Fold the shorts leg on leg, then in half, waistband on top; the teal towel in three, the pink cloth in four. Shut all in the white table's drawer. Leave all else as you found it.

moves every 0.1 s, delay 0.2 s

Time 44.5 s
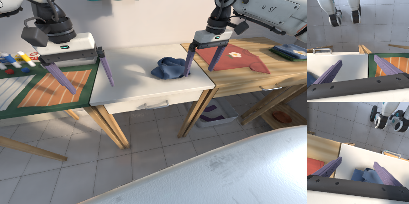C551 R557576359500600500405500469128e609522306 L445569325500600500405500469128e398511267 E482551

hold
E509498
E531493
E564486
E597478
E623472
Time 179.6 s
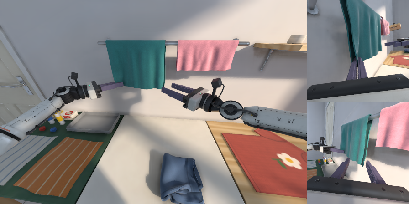C531 R519550369431500572572500569065e620538269 L458554392583500555555500417004e388566282 E506532

L497499493
L496499491
L494499490
L493499489
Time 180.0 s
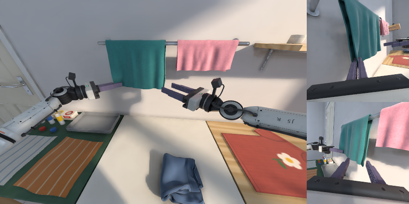C531 R519550369431500572572500569065e620538269 L457553390583500555555500417004e386566280 E506532

L493498487
L492499485
L490499483
L490498482500501500500
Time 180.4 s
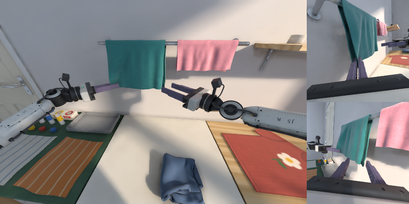C531 R519550369431500572572500569065e620538269 L454553385583500556556500417004e382565275 E506532

L490498481
L489498480
L491498484e489492484
L495499493
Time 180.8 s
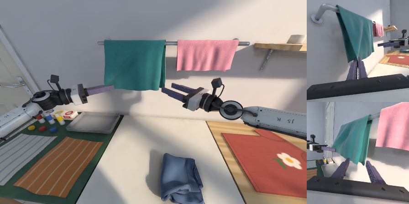C531 R519550369431500572572500569065e620538269 L449552376583500555555500417004e377564268 E506532

hold
hold
hold
R500500500
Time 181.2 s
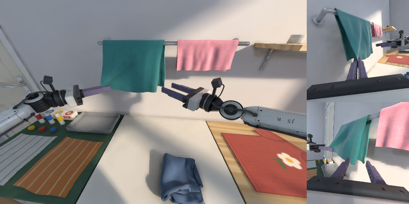C531 R519550369431500572572500569065e620538269 L447552373584500555555500416004e374562264 E506532

hold
hold
hold
hold
hold
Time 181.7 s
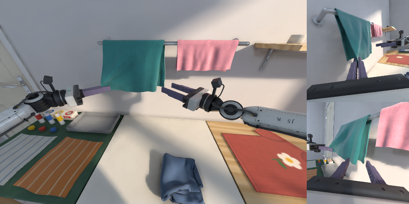C531 R519550369431500572572500569065e620538269 L447552373584500555555500416004e374562264 E506532

hold
hold
hold
R498501500
